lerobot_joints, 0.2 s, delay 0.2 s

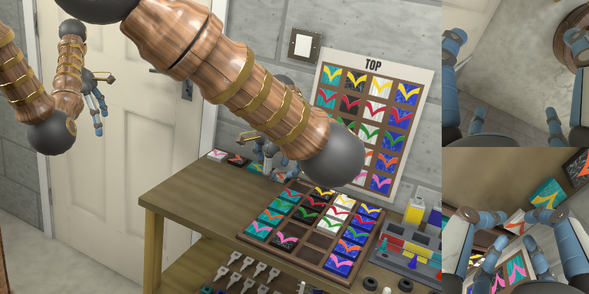R joints 45 55 -93 92 41 -75 44, 767 -184 840, 33 3 -94, 94 10 33, 48, tips 0 -34 179, 34 0 179, 0 34 179, -34 0 179. L joints -40 24 79 113 -26 -116 41, 519 435 854, 0 0 -100, 0 -100 0, 195, tips 0 110 179, 110 0 179, 0 -110 179, -110 0 179. Torso joints 422. Base. Camera -280 -710 1461, 73 52 -44, 61 -78 10
{"right_j1.pos": 45.5, "right_j2.pos": 55.1, "right_j3.pos": -92.8, "right_j4.pos": 91.8, "right_j5.pos": 41.2, "right_j6.pos": -74.5, "right_j7.pos": 43.6, "right_grip.pos": 25, "right_thumb_x.pos": 0.0, "right_thumb_y.pos": -33.8, "right_thumb_z.pos": 178.9, "right_index_x.pos": 34.2, "right_index_y.pos": 0.1, "right_index_z.pos": 178.9, "right_middle_x.pos": 0.0, "right_middle_y.pos": 34.1, "right_middle_z.pos": 178.8, "right_ring_x.pos": -34.0, "right_ring_y.pos": 0.0, "right_ring_z.pos": 179.0, "left_j1.pos": -40.3, "left_j2.pos": 23.5, "left_j3.pos": 78.8, "left_j4.pos": 113.3, "left_j5.pos": -25.7, "left_j6.pos": -115.6, "left_j7.pos": 40.7, "left_grip.pos": 100, "left_thumb_x.pos": 0.0, "left_thumb_y.pos": 109.7, "left_thumb_z.pos": 178.8, "left_index_x.pos": 109.7, "left_index_y.pos": 0.0, "left_index_z.pos": 178.9, "left_middle_x.pos": 0.0, "left_middle_y.pos": -109.8, "left_middle_z.pos": 178.8, "left_ring_x.pos": -109.8, "left_ring_y.pos": 0.0, "left_ring_z.pos": 178.8, "t1.pos": 422.2, "forward.pos": 0.0, "left.pos": 0.0, "turn_left.pos": 0.0}

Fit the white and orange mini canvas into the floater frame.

{"right_j1.pos": 45.4, "right_j2.pos": 54.5, "right_j3.pos": -92.8, "right_j4.pos": 91.3, "right_j5.pos": 40.5, "right_j6.pos": -73.4, "right_j7.pos": 43.6, "right_grip.pos": 25, "right_thumb_x.pos": 0.0, "right_thumb_y.pos": -34.3, "right_thumb_z.pos": 178.9, "right_index_x.pos": 34.6, "right_index_y.pos": 0.1, "right_index_z.pos": 178.9, "right_middle_x.pos": -0.1, "right_middle_y.pos": 34.6, "right_middle_z.pos": 178.9, "right_ring_x.pos": -34.1, "right_ring_y.pos": 0.0, "right_ring_z.pos": 179.2, "left_j1.pos": -40.2, "left_j2.pos": 23.6, "left_j3.pos": 78.8, "left_j4.pos": 113.3, "left_j5.pos": -25.7, "left_j6.pos": -115.6, "left_j7.pos": 40.6, "left_grip.pos": 100, "left_thumb_x.pos": 0.0, "left_thumb_y.pos": 109.7, "left_thumb_z.pos": 178.8, "left_index_x.pos": 109.7, "left_index_y.pos": 0.0, "left_index_z.pos": 178.9, "left_middle_x.pos": 0.0, "left_middle_y.pos": -109.8, "left_middle_z.pos": 178.8, "left_ring_x.pos": -109.8, "left_ring_y.pos": 0.0, "left_ring_z.pos": 178.8, "t1.pos": 422.2, "forward.pos": 0.1, "left.pos": 0.1, "turn_left.pos": 0.0}
